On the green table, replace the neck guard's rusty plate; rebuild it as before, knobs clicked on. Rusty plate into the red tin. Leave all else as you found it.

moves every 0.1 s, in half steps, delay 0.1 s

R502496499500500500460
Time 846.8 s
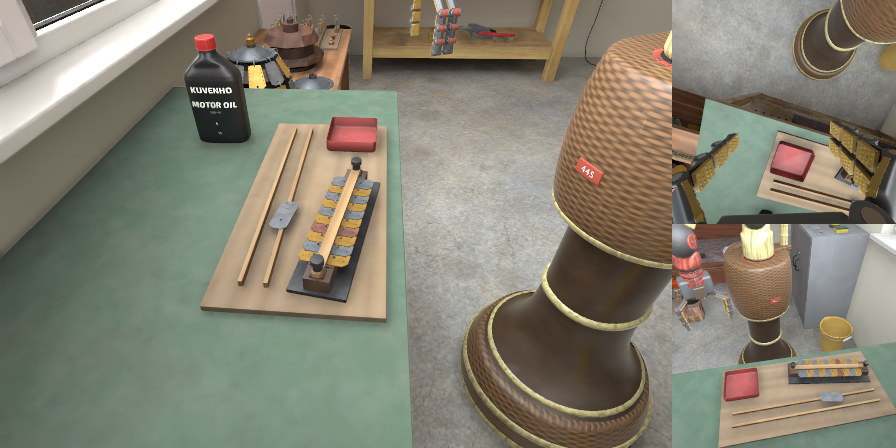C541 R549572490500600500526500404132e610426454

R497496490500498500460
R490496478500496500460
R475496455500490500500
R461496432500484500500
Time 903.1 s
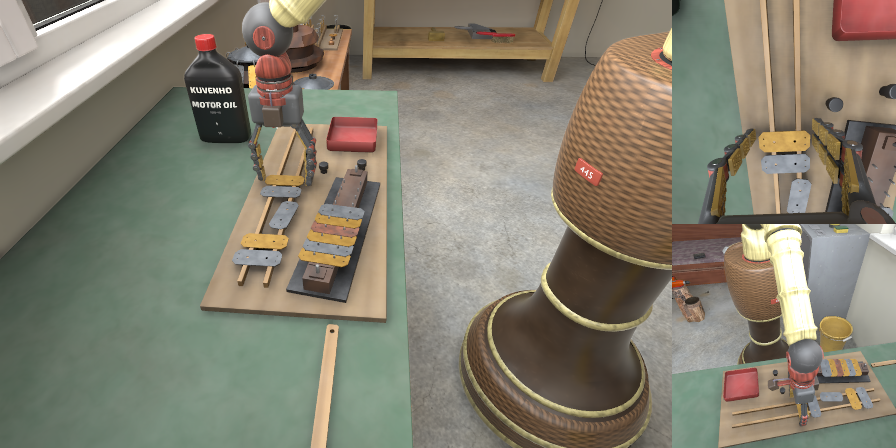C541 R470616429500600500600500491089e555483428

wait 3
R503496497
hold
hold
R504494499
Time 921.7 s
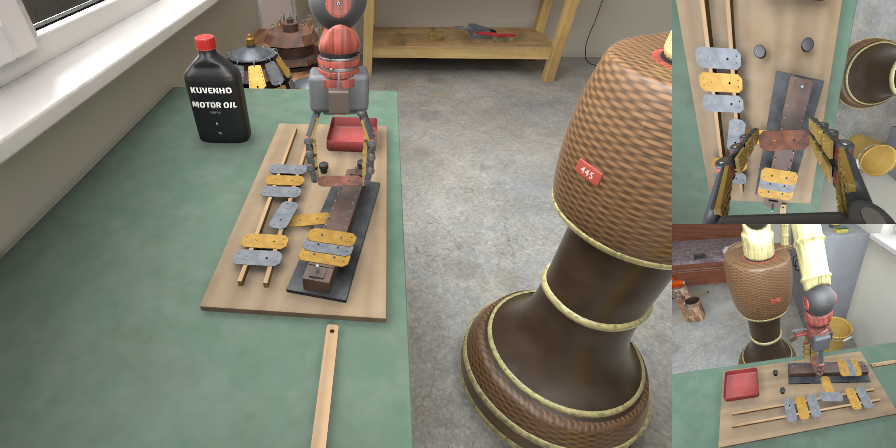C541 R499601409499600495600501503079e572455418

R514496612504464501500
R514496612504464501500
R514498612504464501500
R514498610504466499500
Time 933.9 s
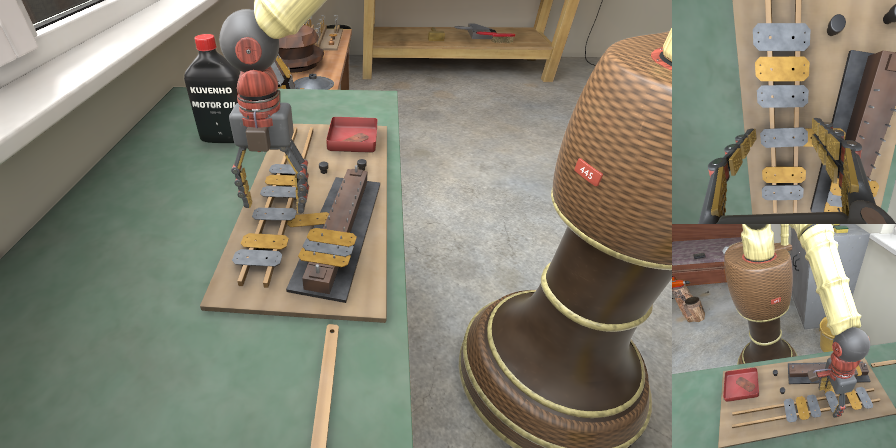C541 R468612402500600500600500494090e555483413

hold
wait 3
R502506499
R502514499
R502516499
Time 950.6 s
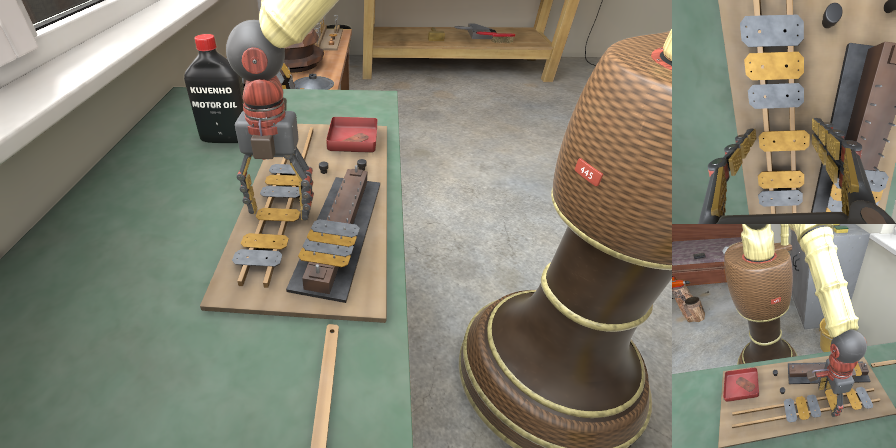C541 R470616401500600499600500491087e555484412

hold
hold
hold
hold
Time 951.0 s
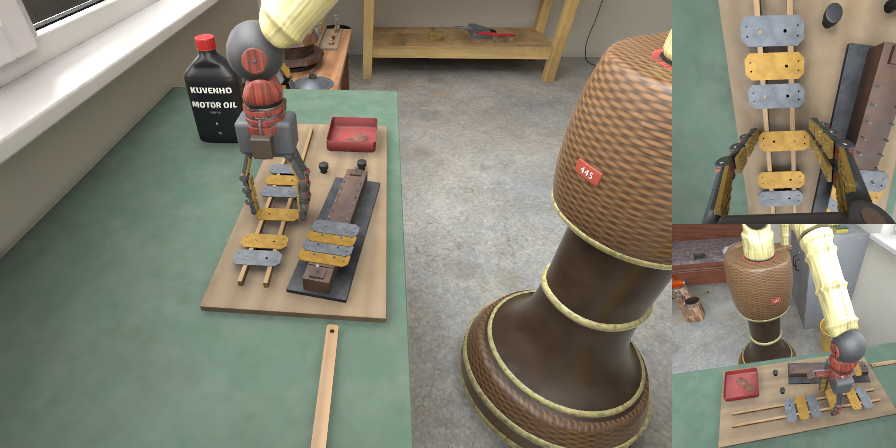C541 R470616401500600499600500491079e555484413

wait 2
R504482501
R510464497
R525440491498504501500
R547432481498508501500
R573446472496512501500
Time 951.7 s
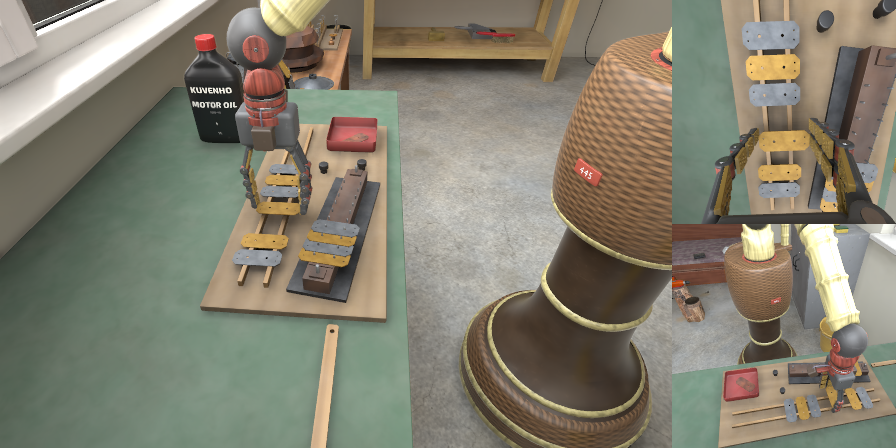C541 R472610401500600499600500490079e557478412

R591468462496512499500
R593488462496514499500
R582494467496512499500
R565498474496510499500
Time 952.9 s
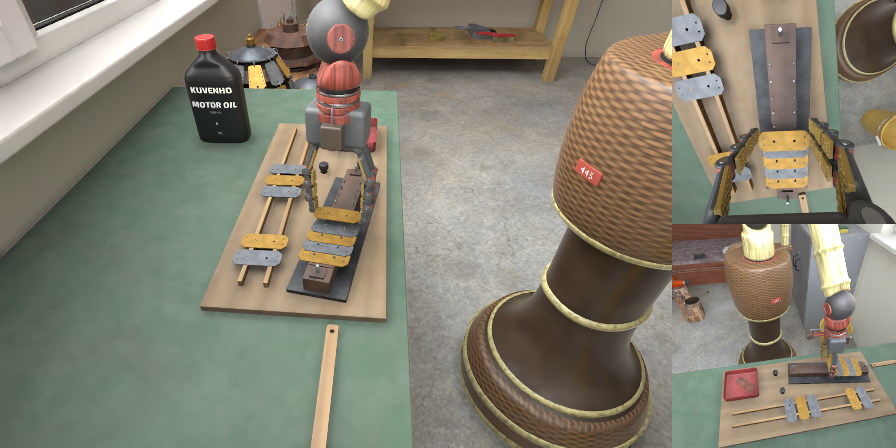C541 R498607390499600494597500476079e570461408

hold
hold
hold
R502498501
R504500501
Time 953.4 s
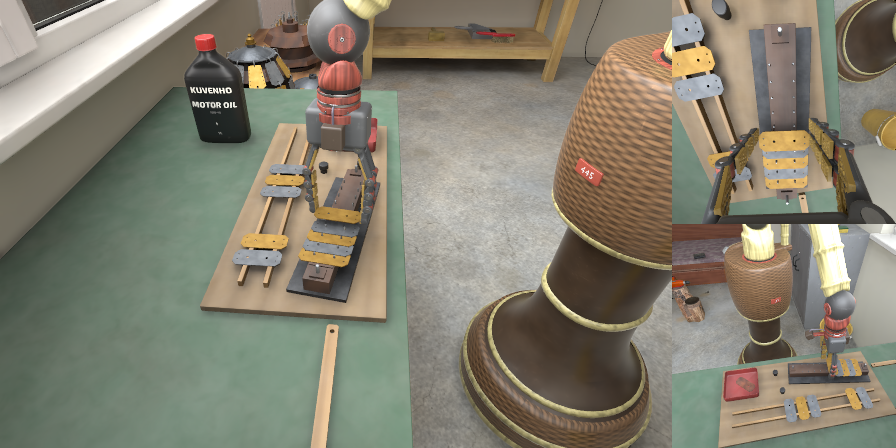C541 R498607390499600494597500476079e570461408

R504504501
R502506499
R502508499
R502508501
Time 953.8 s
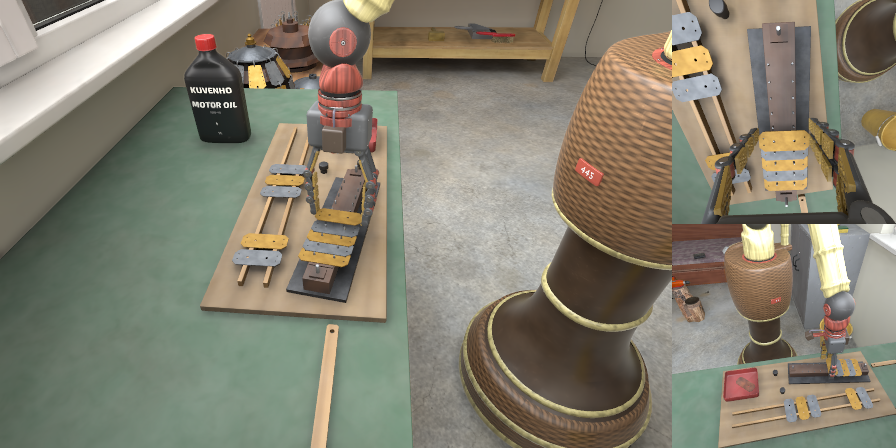C541 R499609390499600494597500476079e569461408

hold
hold
hold
R502496501500502500510
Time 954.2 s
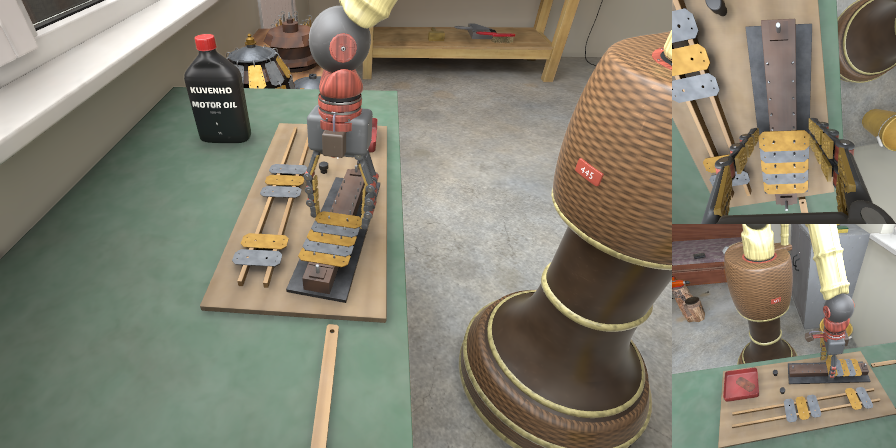C541 R499610390498600494597500476079e569462408

hold
R502496499500500500500
hold
hold
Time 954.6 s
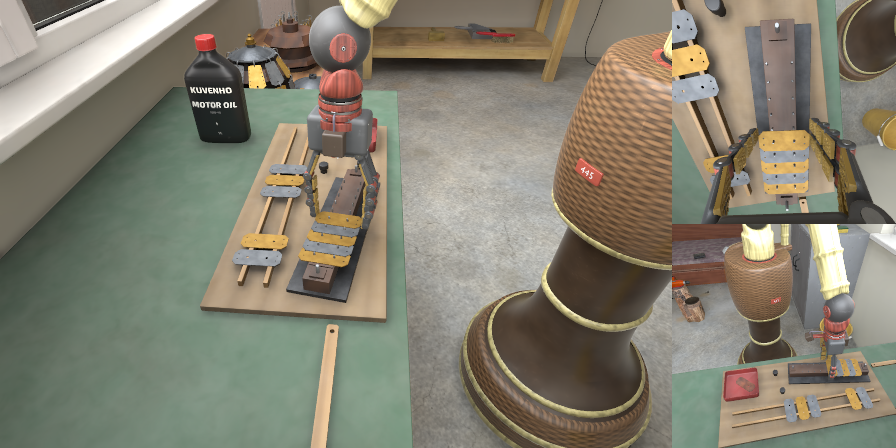C541 R499610390499600494597500476084e569462408

R501498502
R499488504
R498472509
R489460522500498500500
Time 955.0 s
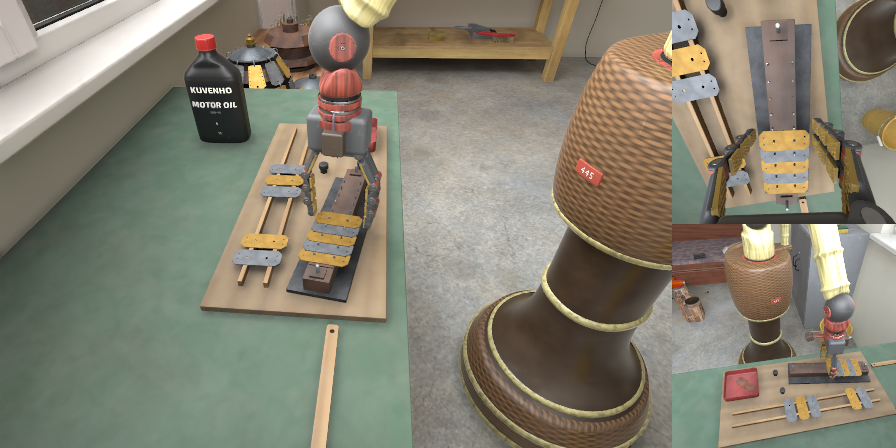C541 R499609390499600494597500476089e569462408

R479466545502496499500
R466478572502494499500
R455490591504494499500
R447496602504492499500
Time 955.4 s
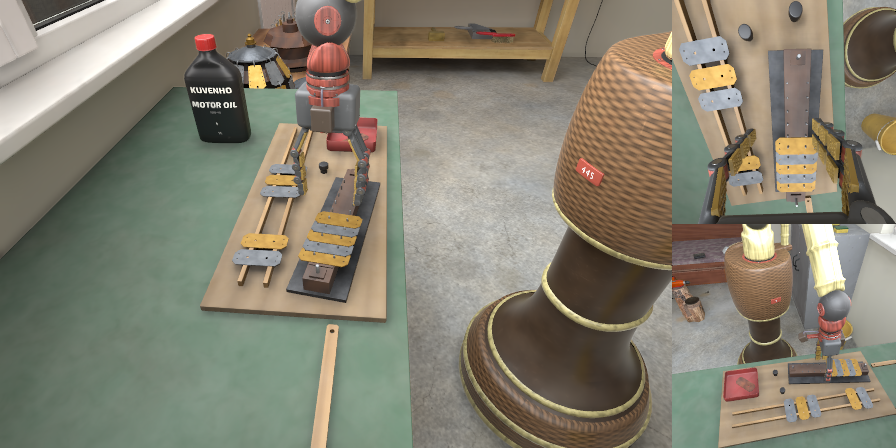C541 R493604400499600495598500479089e569460412

R448498604504492499500
R449496601504492501500
R449494601504492501500
R452498596504492501500
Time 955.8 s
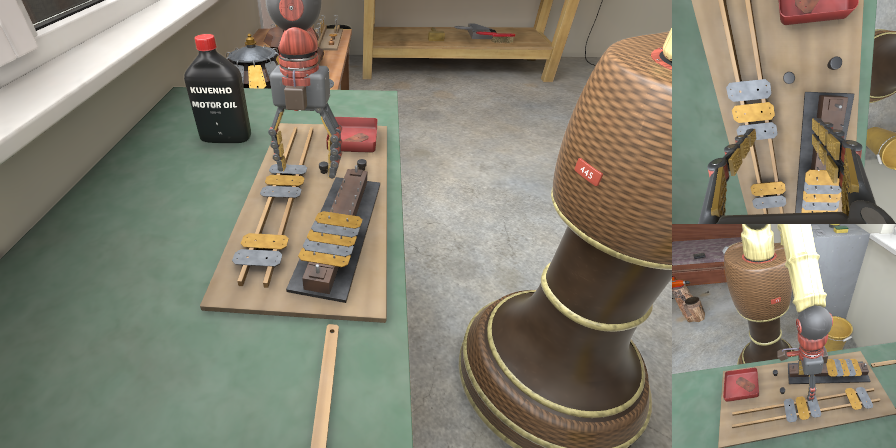C541 R482604420500600498599499485089e564466422

R456502589504494501500
R463512570504496501500
R473528551502496501500
R487538528
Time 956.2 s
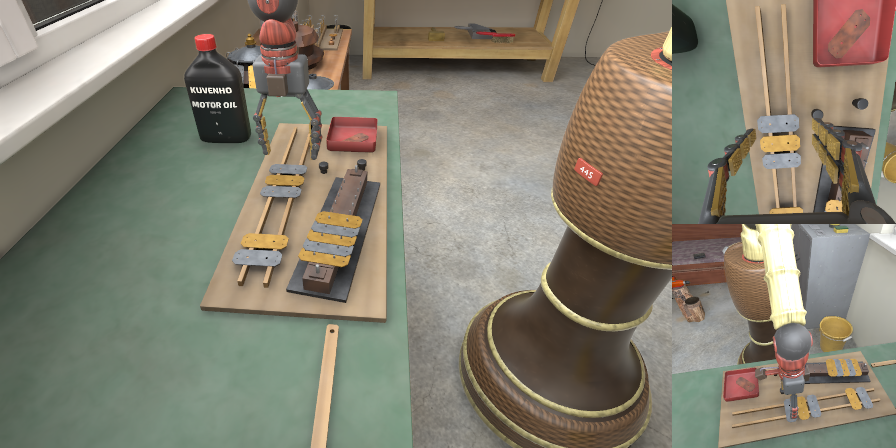C541 R473605437501600499599499489089e559474431

R495534514
R501520502
hold
hold
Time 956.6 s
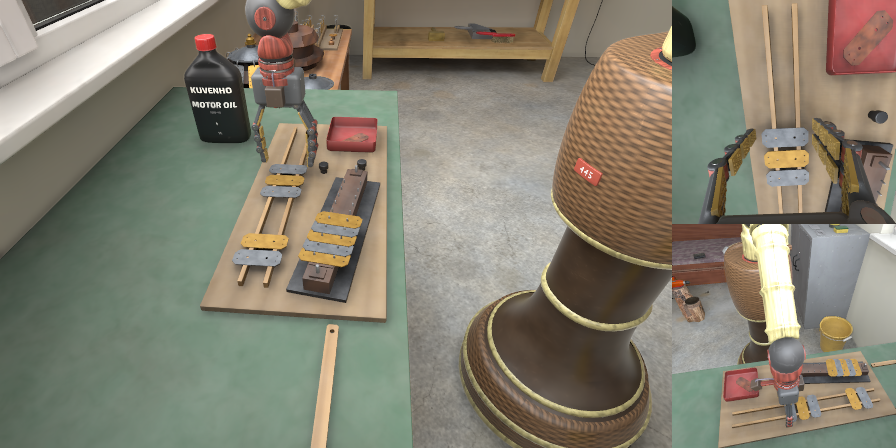C541 R471612440500600500599499489089e556480434

hold
hold
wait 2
R503496497
R503496495
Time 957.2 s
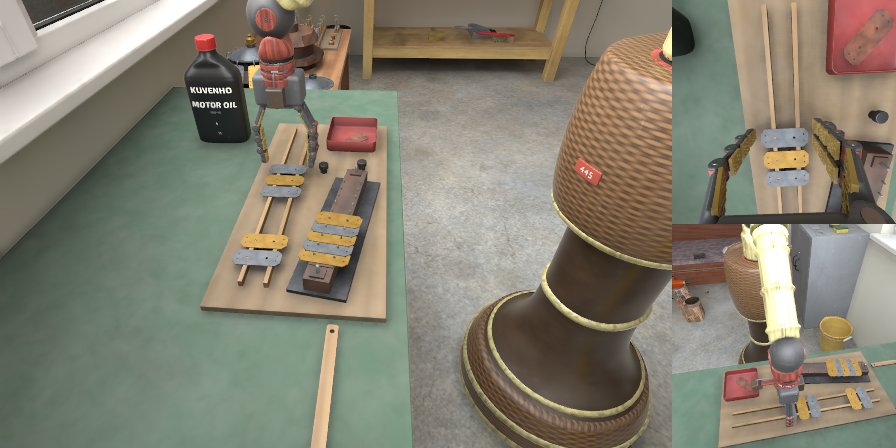C541 R471612440500600500599500489089e556480434

hold
hold
hold
R504504499
R504514499500500500486
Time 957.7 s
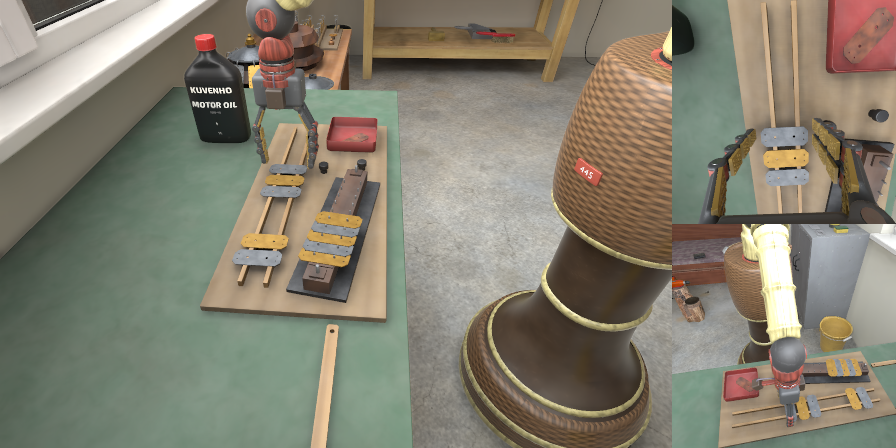C541 R471612440500600500599500489089e556480433

R504516499
R501510498
hold
hold
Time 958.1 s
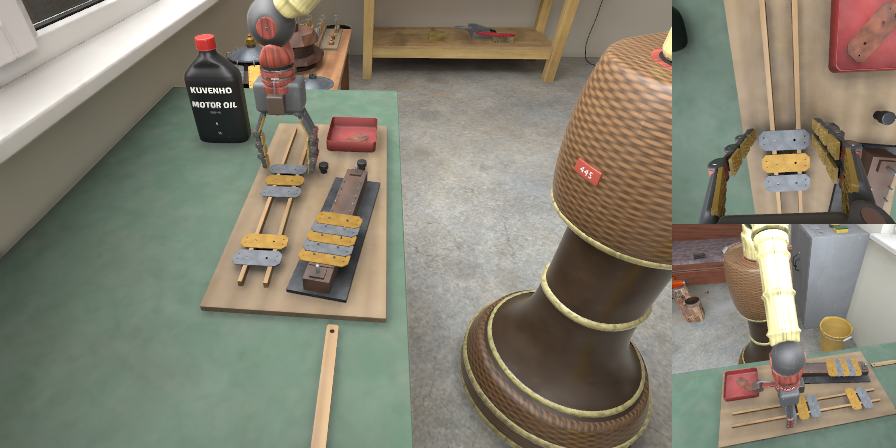C541 R471615440501600500599499489089e555483433

hold
hold
R503480497
R508462492
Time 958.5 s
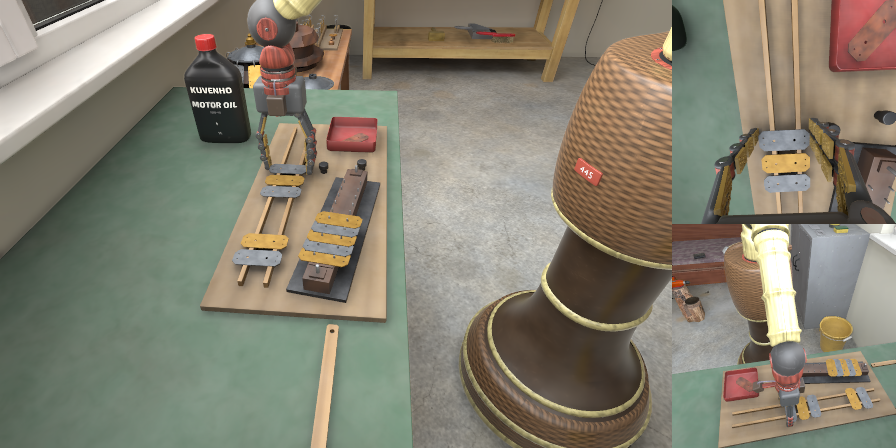C541 R471616440500600500599500489079e555483433

R518440474501502502500
R533434454498504501500
R545446431498506501500
R554470417498506499500
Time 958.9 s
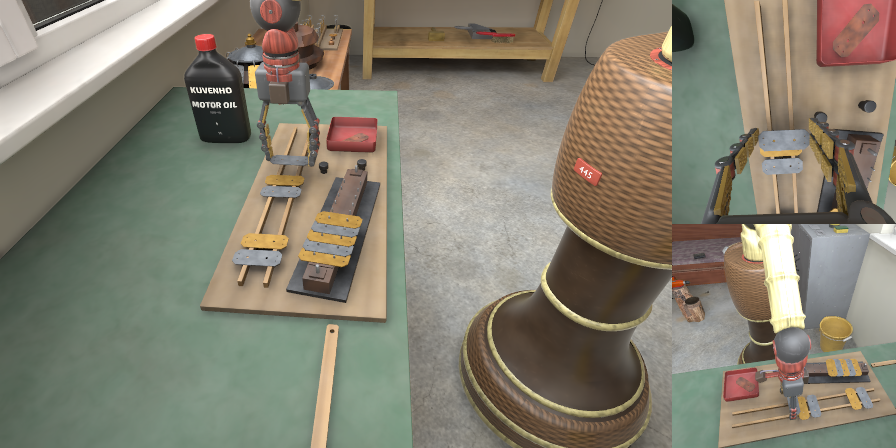C541 R474606435499600500599501488079e559473431

R558490409498508499500
R557496407496508499500
R558496409496508499500
R558496411496508499500
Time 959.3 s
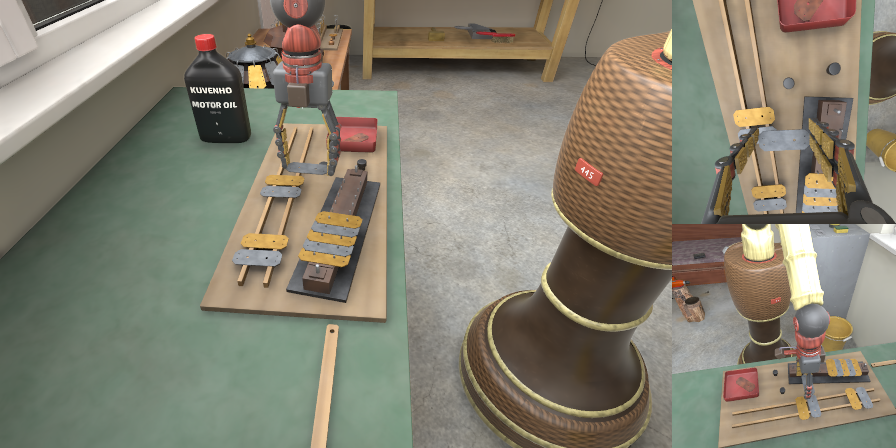C541 R485603418499600498599501483079e565464422

R554494417496508499500
R550496426496506499500
R536496444496504501500
R527500462496504501500
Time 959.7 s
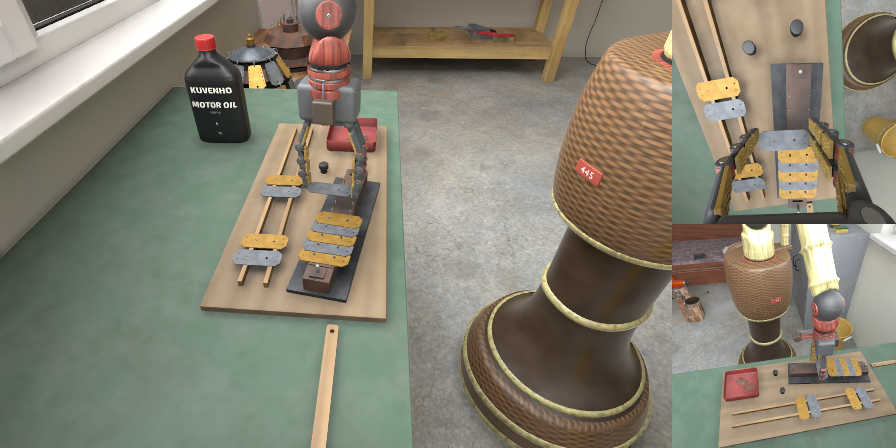C541 R496603401499600496597500478079e570458414

R515508479
R508514492
R504518499
R501514502
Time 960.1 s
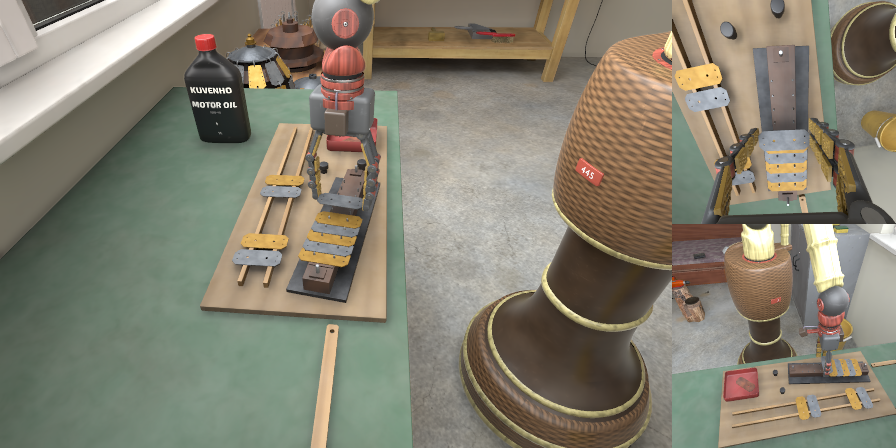C541 R500605395498600494597500476079e571458411

R501506502
hold
hold
hold
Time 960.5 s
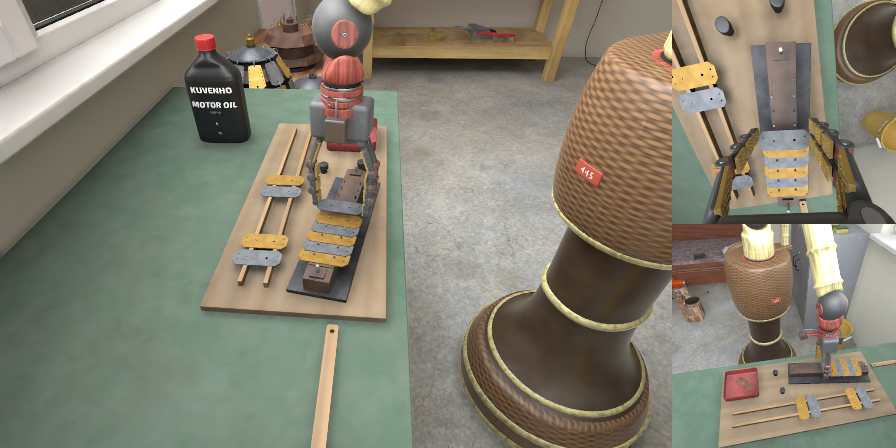C541 R500607395498600494597500476079e570460411

hold
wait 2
R501498504
hold
hold
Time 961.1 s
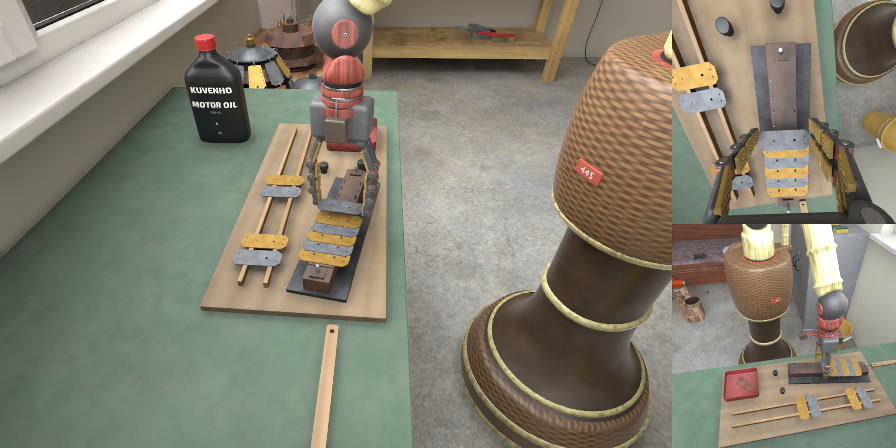C541 R500607395498600494597500476079e570460411

R502496501
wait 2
R504498499
R504500499
R504504499
R504506499
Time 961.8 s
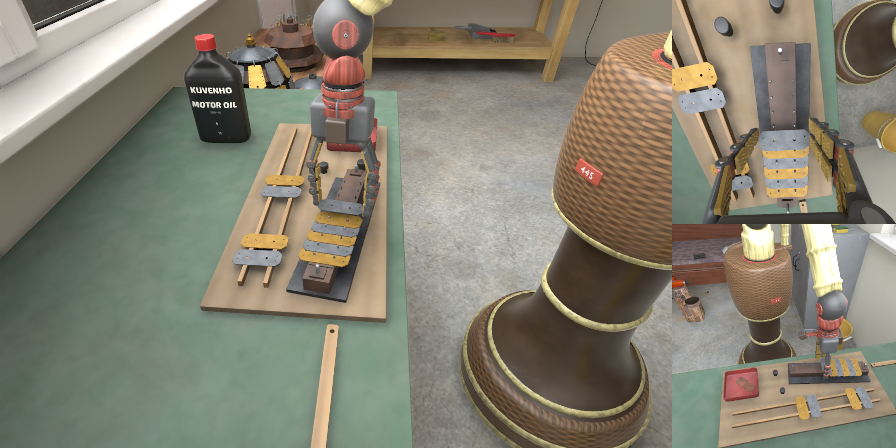C541 R500608395498600494597500476079e570460411

R502508501
R502508501
hold
hold
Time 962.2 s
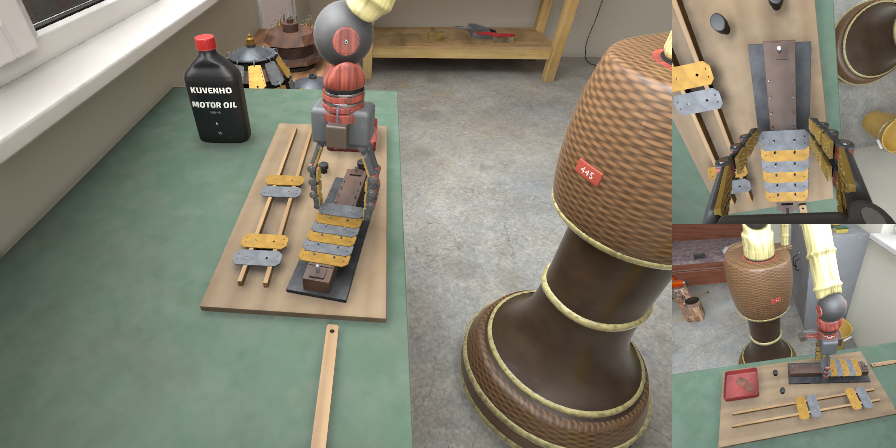C541 R500610395498600494597500476079e569461411

hold
R502496501500500500510
hold
hold
hold
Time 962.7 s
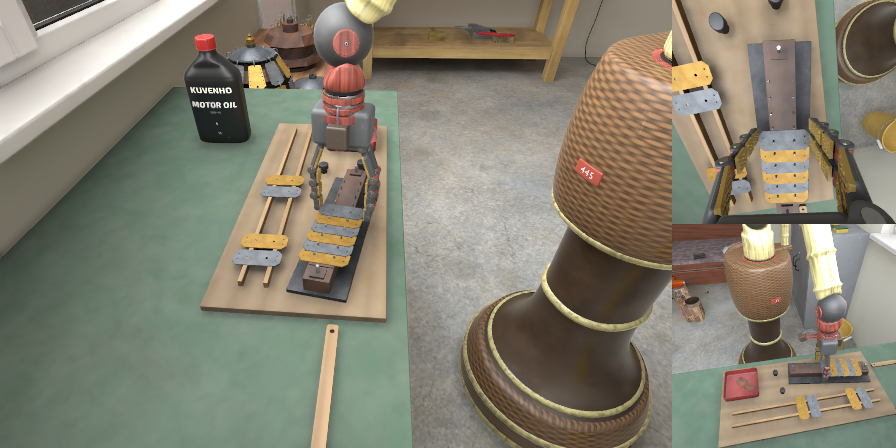C541 R500610395499600494597500476079e569461411

hold
hold
R500498500
hold
